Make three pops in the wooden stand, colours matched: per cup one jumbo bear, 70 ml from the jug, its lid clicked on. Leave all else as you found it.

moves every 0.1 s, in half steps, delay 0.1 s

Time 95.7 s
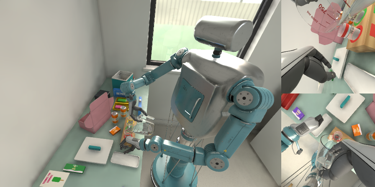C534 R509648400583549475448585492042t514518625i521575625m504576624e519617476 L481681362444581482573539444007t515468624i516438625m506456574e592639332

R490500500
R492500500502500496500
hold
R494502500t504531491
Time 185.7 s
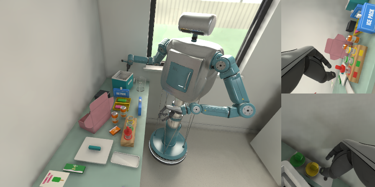C534 R466666616479598502511500599016t515525624i515569625m506543574e547621587 L542654406437571469576547455007t515468624i516438625m506456574e660623399

R484548510
R486546506
R488542502
R492538502
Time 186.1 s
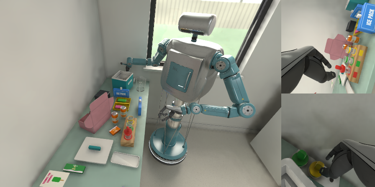C534 R463675618480598502511500599016t515525624i515569625m506543574e544623584 L542654406437571469576547455007t515468624i516438625m506456574e660623399

R492536500
R494532500
R496520500
hold
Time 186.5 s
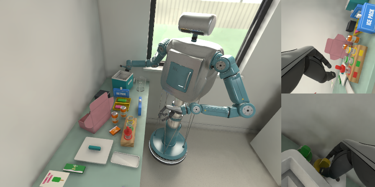C534 R462683618480598502511500599016t515525624i515569625m506543574e541624582 L542654406437571469576547455007t515468624i516438625m506456574e660623399

hold
hold
Rt500504500i500495500
hold
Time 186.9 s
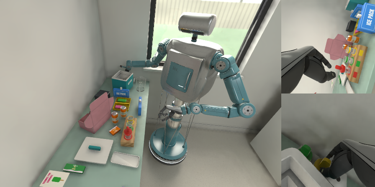C534 R461683618479598502511500599016t515525624i515569625m506543574e541624582 L542654406437571469576547455007t515468624i516438625m506456574e660623399

Rt500504500i500495500
Rt500504500i500495500
Rt500504500i500495500
Ri500495500
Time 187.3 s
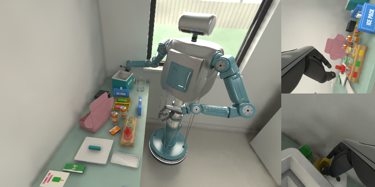C534 R461683618479598502511500599008t515530624i516563626m506543574e541624582 L542654406437571469576547455007t515468624i516438625m506456574e660623399

Rt500504500i501494500
Rt500504500i501494500
Rt500504500i501494500
Rt500504499i500494498
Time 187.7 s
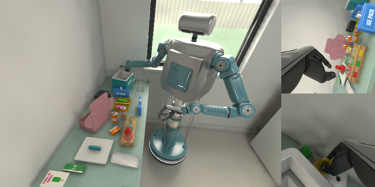C534 R462683618479598502511500599002t515533625i516558626m506543574e541624582 L542654406437571469576547455007t515468624i516438625m506456574e660623399

Rt501515494i502484493m501500498
Rt503525490i505476488m501500497
Rt503528488i505475487
Ri505474487m500500497
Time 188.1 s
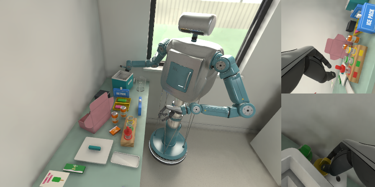C534 R461683618480598502511500599000t515534624i516555625m507543572e541624582 L542654406437571469576547455007t515468624i516438625m506456574e660623399

Rm500500497
Rm500500497
Rm500500497
R500496500
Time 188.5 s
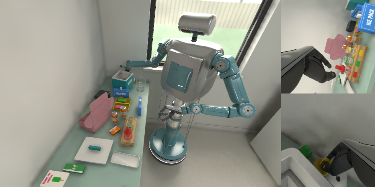C534 R461683618479598502511500599000t515535624i517555625m507543568e541624582 L542654406437571469576547455007t515468624i516438625m506456574e660623399

R500474500m500500497e504490512
R500448500e506484520
R500430500m500500497
R500422500
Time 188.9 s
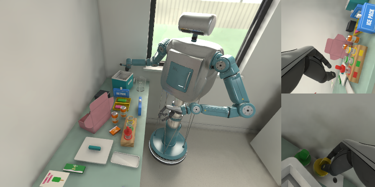C534 R462674618479598502511500599000t515535624i517555625m507543565e542622585 L542654406437571469576547455007t515468624i516438625m506456574e660623399

R498410500
R500400500t504527488m500501499
R500392500e492470526
R500390498e486466526
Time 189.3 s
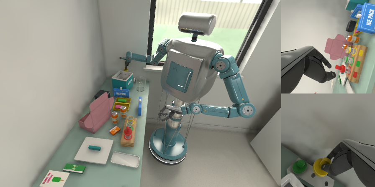C534 R461656618479598502511500599000t515535624i517555625m507544563e542619588 L542654406437571469576547455007t515468624i516438625m506456574e660623399

R496390488500496500500e480466522
R492396472500490500500e476472516
R483422442500480498500e474480510
R475452416500472498500e474488502
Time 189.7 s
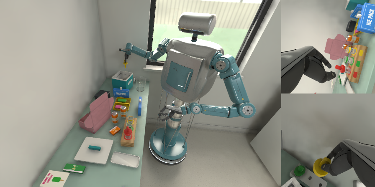C534 R460633612479598501503500600000t515535624i517556625m507544563e537612593 L542655406437571469576547455007t515468624i516438625m506456574e660623399

R469476400500466500500e476494496
R469490394500464500500e476498492
R469498392500464500500e472498492
R469498390498464500500e468494492
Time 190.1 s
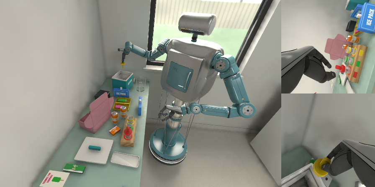C534 R454629593480598497481499598000t515535624i517556625m507544563e534611592 L542654406437571469576547455007t515468624i516438625m506456574e660623399

R471498390498462500500
R473498390498462500500
R479500390498462500500
R483498390498464500500
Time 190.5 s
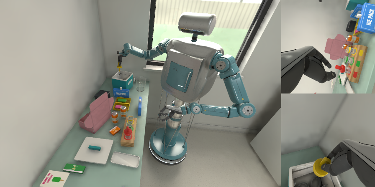C534 R448629570481598491456500590000t515535624i517556625m507544563e526609590 L542654406437571469576547455007t515468624i516438625m506456574e660623399

R491498390500462500500e458482488
R495498388500462500500e458480488
R501500388498462500500e458482482
R505500388498464500500e456484477
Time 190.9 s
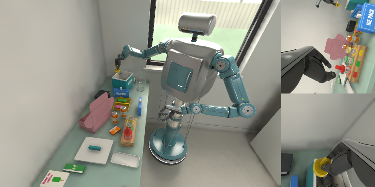C534 R447629544485598487431499572000t515535624i517556625m507544563e515605586 L542654406437571469576547455007t515468624i516438625m506456574e660623399

R509500388498464500500e456488473
R513500388498464500500e456492467
R519500388498464498500
R523500388498464500500
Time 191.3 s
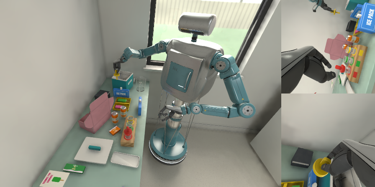C534 R449629523488598484417499555000t515535624i517556625m507544563e508603582 L542655406437571469576547455007t515468624i516438625m506456574e660623399

R525500388498464500500
R527500390498464500500
R531502392498464498500
R535504394498466500500
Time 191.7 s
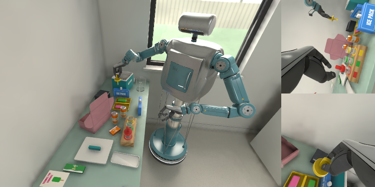C534 R454629500493598481405499532000t515535624i517556625m507544563e500607569 L542654406437571469576547455007t515468624i516438625m506456574e660623399

R539508394498466500500
R543510395498466500500
R545512397500468500500
R547516399500468500500
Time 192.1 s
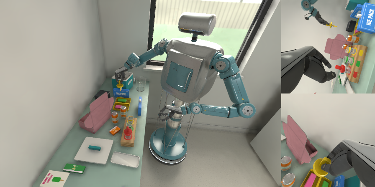C534 R464631475499598480400500505000t515535624i517556625m507544563e497615550 L542654406437571469576547455007t515468624i516438625m506456574e660623399

R549518399498468500500e499516434
R551518401498470498500e501512434
R551518401498470500500t505527488
R553518401498470500500
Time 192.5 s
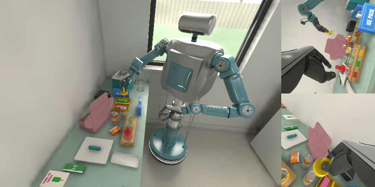C534 R473634457503598480401500486000t515535624i517556625m507544563e497617539 L542654406437571469576547455007t515468624i516438625m506456574e660623399

R553522401500470500500
R549530407500470500500
R541554422498474500500
R531574444498482500500e522518480
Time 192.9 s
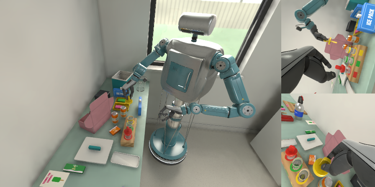C534 R484640437507598481406500465000t516535624i517556625m507544563e500620525 L542655406437571469576547455007t515468624i516438625m506456574e660623399

R518576470
R506562490498496500500
R500536500
R498512502500500500500
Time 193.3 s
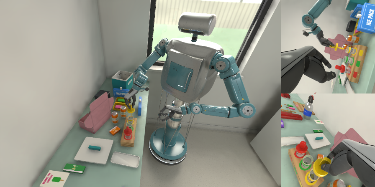C534 R487654431508598481409500459000t516535624i517556625m507544563e504624523 L542654406437571469576547455007t515468624i516438625m506456574e660623399

hold
R500500500
hold
R500512500
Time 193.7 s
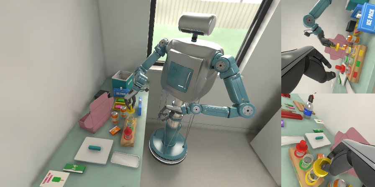C534 R487655431508598481409500459000t516535624i517556625m507544563e504624522 L542654406437571469576547455007t515468624i516438625m506456574e660623399

R498532502
R498548502
R498556502
R500554500
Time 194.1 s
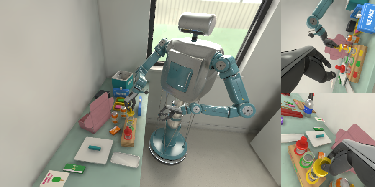C534 R487662431508598481409500459000t516535624i517556625m507544563e506625523 L542654406437571469576547455007t515468624i516438625m506456574e660623399

R500546500
R500534500
R500522500
R500516500
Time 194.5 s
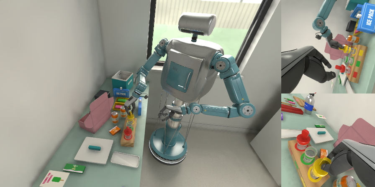C534 R487671431508598481409500459000t516535624i517556625m507544563e509628524 L542654406437571469576547455007t515468624i516438625m506456574e660623399

R500516500
R500516500e498498500
R500516500
R500522502
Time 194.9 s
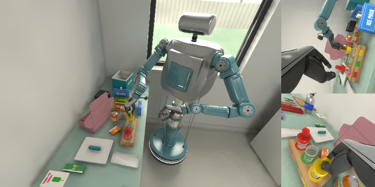C534 R487672431508598481409499459000t516535624i517555625m507544563e509628524 L542654406437571469576547455007t515468624i516438625m506456574e660623399

R500526502
R500532502t502526489
R502536502
R502538502
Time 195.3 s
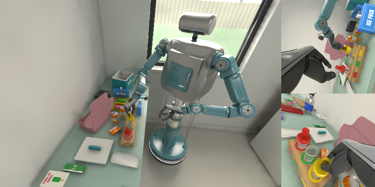C534 R486673431507598480409498459000t516535624i517555625m507544563e509628524 L542654406437571469576547455007t515468624i516438625m506456574e660623399

hold
hold
hold
hold
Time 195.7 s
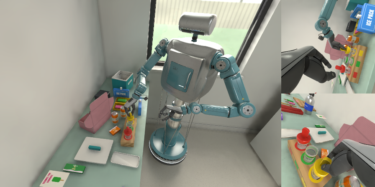C534 R486673431507598479409498459000t515535624i517555625m507544563e509628524 L542654407437571469576547455007t515468624i516438625m506456574e660623399

hold
hold
hold
hold
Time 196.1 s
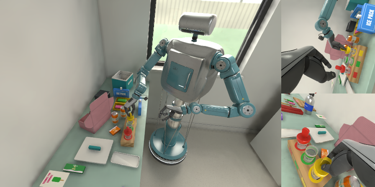C534 R486673431507598479409498459000t515535624i517555625m507544563e509628524 L542654407437571469576547455007t515468624i516438625m506456574e660623399

hold
hold
hold
hold
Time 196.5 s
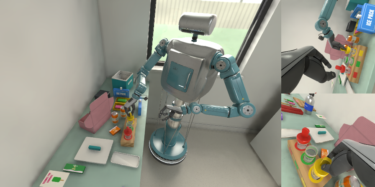C534 R486673431507598479409498459000t515535624i517555625m507544563e509628524 L542654407437571469576547455007t515468624i516438625m506456574e660623399

hold
hold
hold
hold
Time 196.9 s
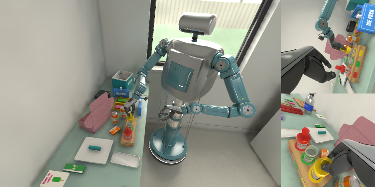C534 R486673431507598479409498459000t515535624i517555625m507544563e509628524 L542654407437571469576547455007t515468624i516438625m506456574e660623399

hold
hold
hold
hold
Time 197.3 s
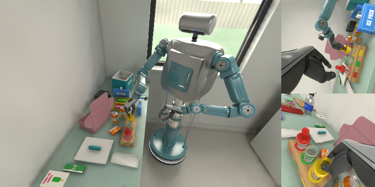C534 R486673431507598479409498459000t515535624i517555625m507544563e509628524 L542654407437571469576547455007t515468624i516438625m506456574e660623399

R504528504t502517494i503484493
R504520504t500503499i500497499
R504514502t500499500i499501500
R502506500t499499500i498501500
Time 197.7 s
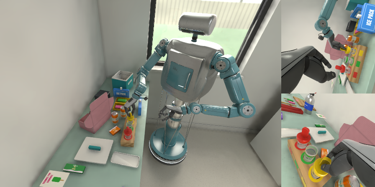C534 R486674431508598480409499459001t516534624i518556625m507544563e509628525 L542654406437571469576547455007t515468624i516438625m506456574e660623399

R500492500t500498500i500502500
R500484502t500498500i500502500
R500486500t500493500i499509500m500500502
R500490500t500492500i499510500m500500504
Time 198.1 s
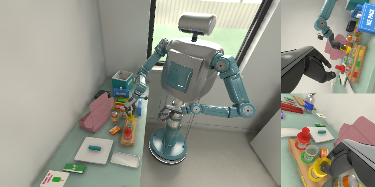C534 R487672431508598481409500459005t515531624i517559625m507544563e509628524 L542654406437571469576547455007t515468624i516438625m506456574e661623399

R498482502t500495500m500497506
R496466506i499504500m500499507
R496438510m499500506
R494414512m500500503e472478502
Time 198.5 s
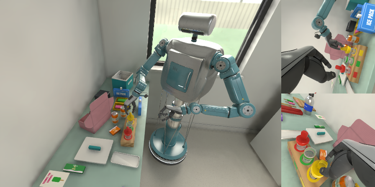C534 R486667432508598481409500459015t515525624i515568625m507543570e508627525 L542654406437571469576547455007t515468624i516438625m506456574e660623399

R492398514500502500500m500500502e466470498
R490398520502506500500m500500502
R477420544502516498500
R463448570504528498500m500501501
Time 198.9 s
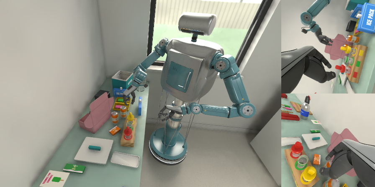C534 R484646436507598481407500462015t515525624i515568625m506543573e502622525 L542654406437571469576547455007t515468624i516438625m506456574e660623399

R451470589504536498500
R449482595504538498500
R449488597504538498500e489488558
R449488595504538498500
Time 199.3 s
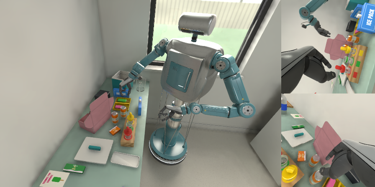C534 R474640454504598481401502486016t515525624i515568625m507543574e499620534 L542654406437571469576547455007t515468624i516438625m506456574e660623399

R447488595504540498500
R449488595504540498500
R449488595504538498500
R451490597504538498500
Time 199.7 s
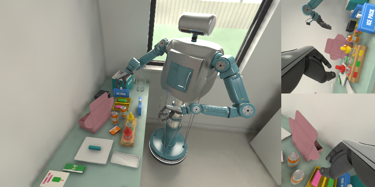C534 R464637474501598483401503515016t515525624i515568625m507543574e498617545 L542654406437571469576547455007t515468624i516438625m506456574e660623399

R453492599504540498500e499478554
R455492601504540498500
R457494603504538498500
R461496606504538498500
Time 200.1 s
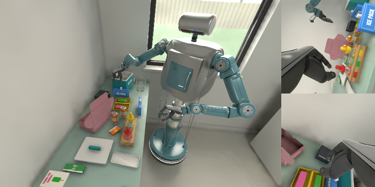C534 R453635498498599485411505545016t515525624i515568625m507543574e498612559 L542654406437571469576547455007t515468624i516438625m506456574e660623399

R465498606504538498500
R467500606504538498500e511472554
R469502608504536498500e505450564
R473500610504536498500e501426572
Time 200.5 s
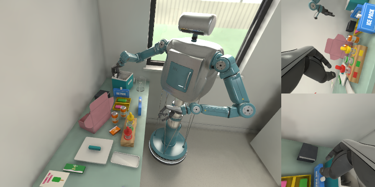C534 R446635521496599488426505567016t515525624i515568625m507543574e501605571 L542654406437571469576547455007t515468624i516438625m506456574e660623399

R477500610504536498500e501408570
R479498610504536498500e505396566
R483500612504536498500e511402556
R485498610504534498500e519432544
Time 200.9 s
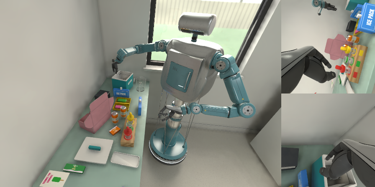C534 R442635541495600491443504582016t515525624i515568625m507543574e501590583 L542654406437571469576547455007t515468624i516438625m506456574e660623399

R489500608502532498500e528490530
R493502610502532498500e536528524
R499504616504532498500
R503504616504532498500
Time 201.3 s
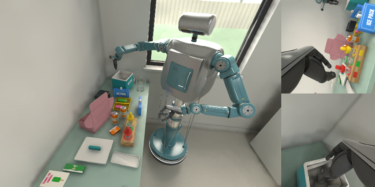C534 R440635567495600494467504594016t515525624i515568625m507544574e509587591 L542654406437571469576547455007t515468624i516438625m506456574e661623399

R507506614504530498500
R509506614504528498500
R511506614506528498500
R515508612504528498500e522506512
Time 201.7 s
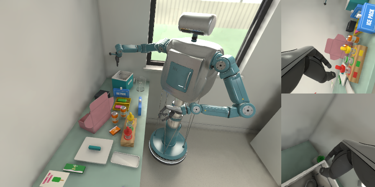C534 R441636588495600496485503599016t515525624i515568625m507544574e514592593 L542654406437571469576547455007t515468624i516438625m506456574e660623399

R515510610504526498500
R513518608504526498500
R511544592504522500500
R509572572504518500500
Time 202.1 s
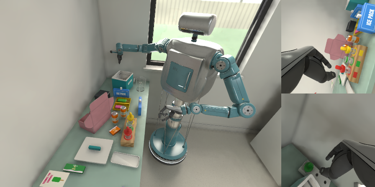C534 R444639611497600499505501600016t515525624i515568625m507544574e518593595 L542654406437571469576547455007t515468624i516438625m506456574e660623399

R504594542
R500602516502504500500
R498590500
R498566496
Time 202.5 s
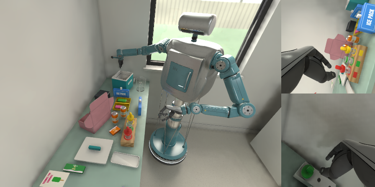C534 R445658619497600500511500599016t515525624i515568625m507544574e517597592 L542654406437571469576547455007t515468624i516438625m506456574e660623399

R498534498
hold
hold
hold
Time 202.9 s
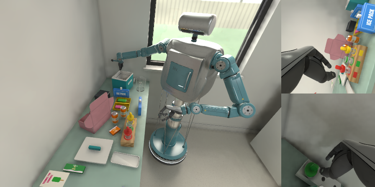C534 R445665619497600501511500599016t515525624i515568625m507544574e516601590 L542654406437571469576547455007t515468624i516438625m506456574e660623399

R498522504
R496542506
R496550506
R496548504
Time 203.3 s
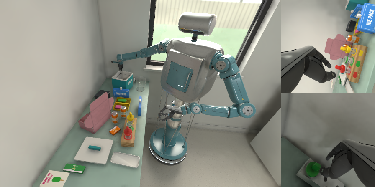C534 R444670619497600500511500599016t515525624i515568625m507544574e514602588 L542654406437571469576547455007t515468624i516438625m506456574e660623399

R498544502
R500540500
R500538500
R498532500
